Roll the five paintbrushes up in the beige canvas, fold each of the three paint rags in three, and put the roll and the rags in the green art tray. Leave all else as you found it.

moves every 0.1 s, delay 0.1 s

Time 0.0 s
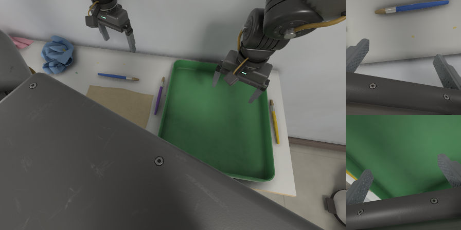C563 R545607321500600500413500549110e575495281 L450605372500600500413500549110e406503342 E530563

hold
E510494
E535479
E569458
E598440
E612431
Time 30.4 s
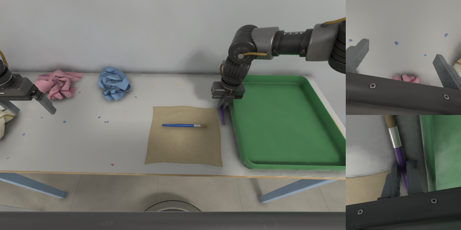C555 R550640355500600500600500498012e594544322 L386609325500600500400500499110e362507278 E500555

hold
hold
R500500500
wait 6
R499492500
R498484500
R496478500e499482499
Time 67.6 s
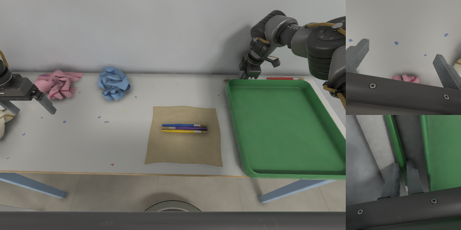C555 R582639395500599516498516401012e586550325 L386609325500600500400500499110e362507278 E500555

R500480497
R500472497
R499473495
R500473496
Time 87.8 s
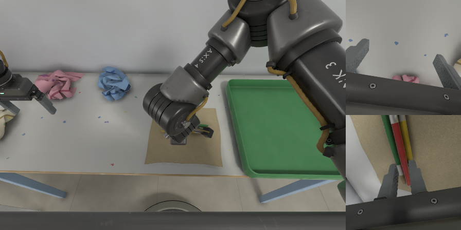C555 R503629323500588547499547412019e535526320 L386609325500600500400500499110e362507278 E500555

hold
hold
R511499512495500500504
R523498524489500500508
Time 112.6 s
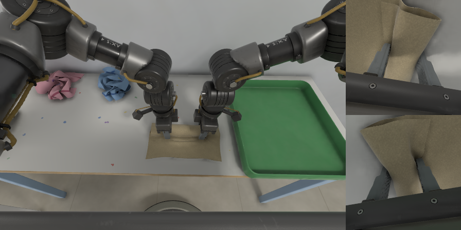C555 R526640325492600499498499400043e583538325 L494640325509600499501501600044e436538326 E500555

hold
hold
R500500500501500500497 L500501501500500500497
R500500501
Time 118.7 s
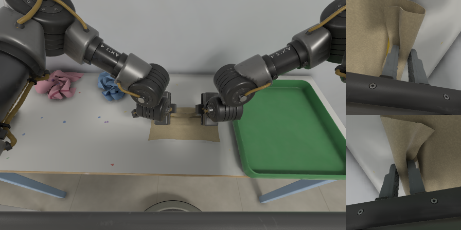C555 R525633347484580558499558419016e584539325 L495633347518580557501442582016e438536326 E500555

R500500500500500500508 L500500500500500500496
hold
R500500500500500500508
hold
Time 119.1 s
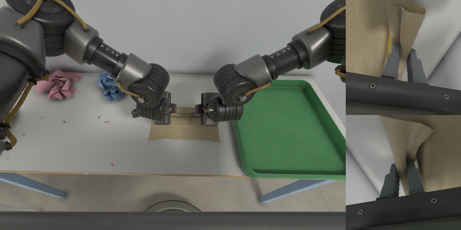C555 R525633347484580558499559419015e584539325 L495633347518580557501442582014e438536326 E500555

hold
hold
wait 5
R500499497496501499500 L500499496496500501500
R499499494491501498500 L500499493492499502500
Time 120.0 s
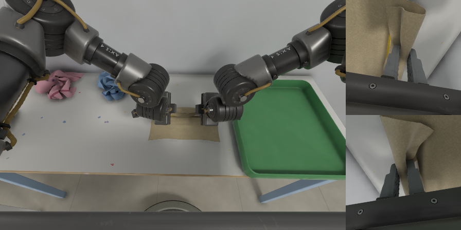C555 R525633347484580558499558419015e584538325 L495633347518581556501442582014e438536326 E500555

R499499492488501498500 L500499492489499502500
R499499491488501498500 L500499492488499502500
R500499491488501498500 L500499492488499503500
R500499492488501498500 L500499492489498503500
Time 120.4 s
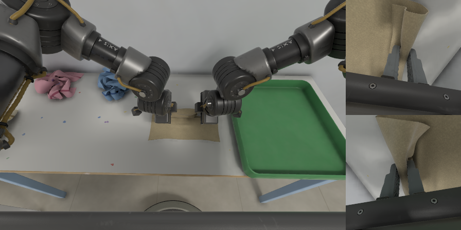C555 R525633344486587547499547412015e584536325 L495633345516587546502453588014e437534326 E500555

R500500494490501499500 L499501493491499502500
R500502496492501500500 L500502495493500501500
R500504497494500500500 L500503497493500500500
R500504497494500500500 L500504497493500500500
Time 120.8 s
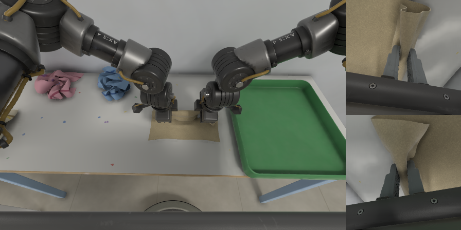C555 R525633342488593535499535406015e584534324 L495633342513593535502465594014e436533326 E500555

R500504497494500500500 L500504498494500500500
R500503498494500501500 L500503498495500500500
R500502498 L500502498
L500501499498500500500
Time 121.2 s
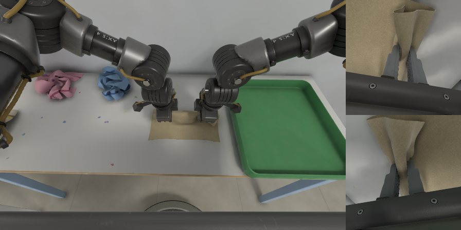C555 R525635341488596526498526404015e586535324 L495635341513596526501473596014e435535326 E500555

hold
hold
hold
hold
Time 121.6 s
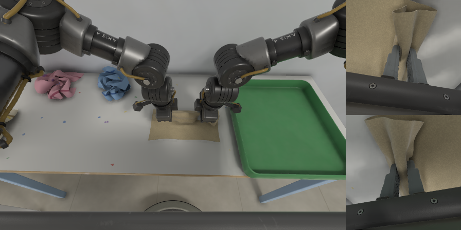C555 R525635340488596526498526403015e586535324 L495635341513596525501474597014e435535326 E500555

hold
R500499500498500499500 L500499499499500500500
R500499499497500499510 L499499499497500500510
R499498499496500500500 L499498499496500500500
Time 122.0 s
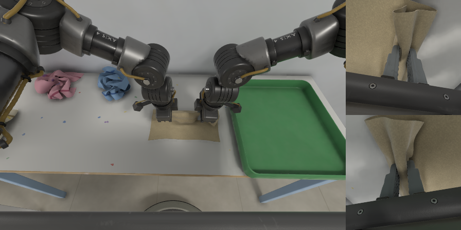C555 R525635340488596525499525403015e585535324 L495635341513596525502475597014e435535326 E500555

R500498499496500500521 L500498499495500500522
R500498499495500500500 L501498498496500500500
R500498498495500500504e499495499 L500497499496500500525e500496500
R500494499496500500500 L499494500496500500500e500493499
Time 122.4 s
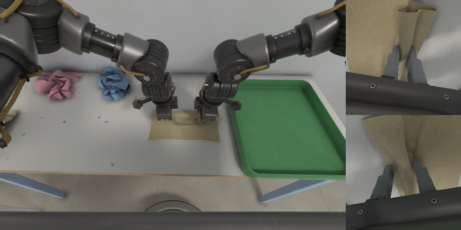C555 R525634340488597519499519402039e585534324 L495634340513597519501481598014e434534326 E500555

R500490500496500500503 L499489501495500500528
R500487501496500500500 L500487500495500500500
R501486501495500500503 L500487501496500500508
R501486501496500500500 L500487501496500500500
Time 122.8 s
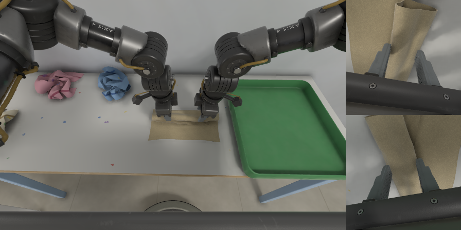C555 R525631340488598514499514401042e586531324 L495631340513598513501486599042e433532325 E500555

R500487502495500500508 L499487502495500500508
R500490504493500500500 L499490504493500501500
R500494506491500499508 L499494506491500502508
R501496507489500499500 L500496507489500502500
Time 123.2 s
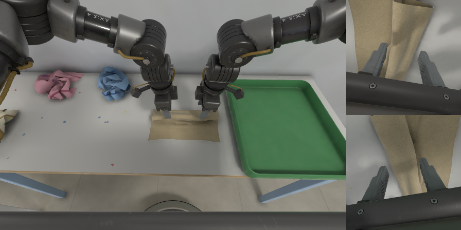C555 R525626341488599507499507400053e586528323 L494626341512599507501493600053e433529325 E500555

R501496508489500499509 L500496508489500502509
R501496508489500498500 L500496508489500502500
R500496507489500498500 L500496507490500502500
R499497504493500499500 L500497504493500501500
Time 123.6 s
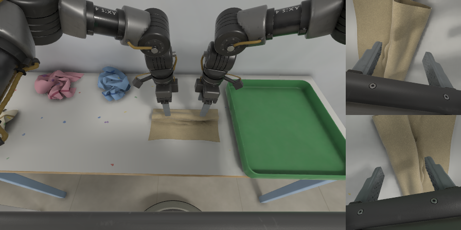C555 R526624344490599491499491400070e581528324 L494624345509599490502510600070e438530325 E500555

hold
L500500500
hold
hold
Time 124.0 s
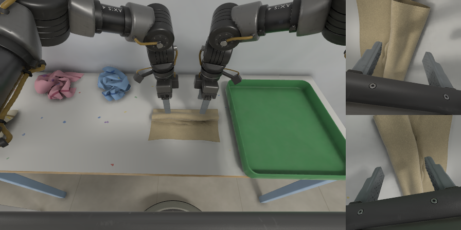C555 R526624345491599486499486401070e580528324 L494624345509599486502514599070e439530325 E500555

R500507498503500499500 L500507498503500501500
R500515496506500498500 L500514496506500502500
R500520494507500497500 L501519494508500503500
R500518494507500497500e495507502 L501518494508500502500
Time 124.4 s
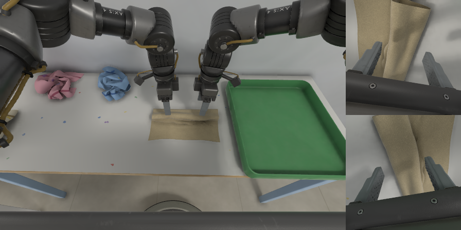C555 R526626344492599490498490401070e580530324 L494626345507599489501511599070e439531325 E500555

R499516496505500498500e495507502 L500516496506500501500
R500514499504500499500e499505501 L499514498
R500513500 L499513500502500500500
R500512500502500500500 L501512500e505504500
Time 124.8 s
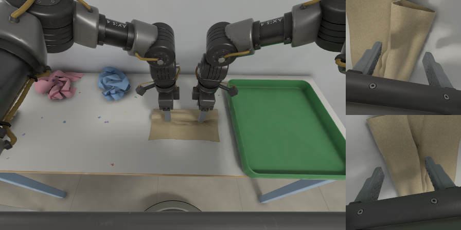C555 R526633343495600498498498400070e579533325 L494633343505600497501503600070e440535326 E500555

R500512500502500500500 L501512500502500500500e505503500
R500511500502500500497 L500511500502500500497e502507501
R500507501 L500507501e500507501
R500503502501500500496 L499503502500500500497
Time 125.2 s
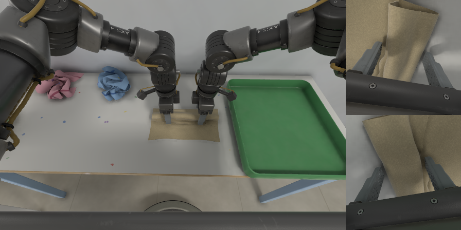C555 R525638343495600500498500400067e578536326 L494638343505600500501500600067e440538326 E500555

R500501502500500500497 L500500503
R500500502 L500499503500500500497
R500499503500500500497
R500500503 L500500502500500500497
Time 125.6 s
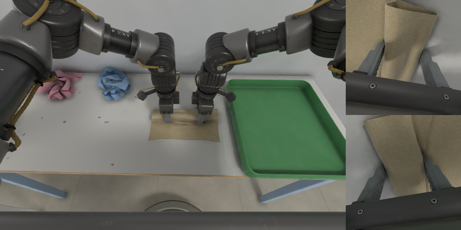C555 R525639344495600500498500400061e578536326 L494638344505600500501500600061e441537326 E500555

R500500503500500500497 L500500503
R500500502 L500500503500500500497
R500500502500500500497 L500500503
R500500502 L500500502500500500497
